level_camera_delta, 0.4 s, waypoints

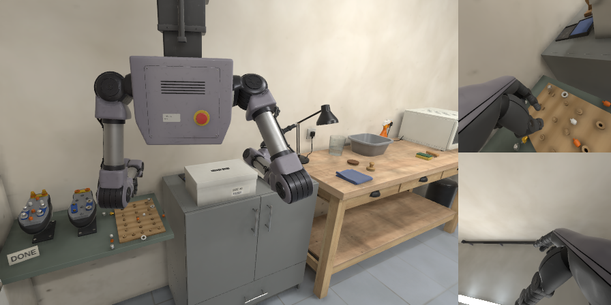R 253 246 1137, 72 -68 11, -50 -41 76, 96, tips 15 -12 123, 26 105 124, 5 106 125, -16 106 122, -40 102 103. L -469 671 1190, -1 100 0, 12 0 -99, 5, tips 15 -32 124, 22 -61 125, 5 -43 74, -11 -40 66, -27 -37 60. Base. Camera 813, 1 34 94, 100 -3 0

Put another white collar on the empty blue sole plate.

R500500500 L547550570500565499501t500500500i500499500m500500500r500500500l500500500 B500500500
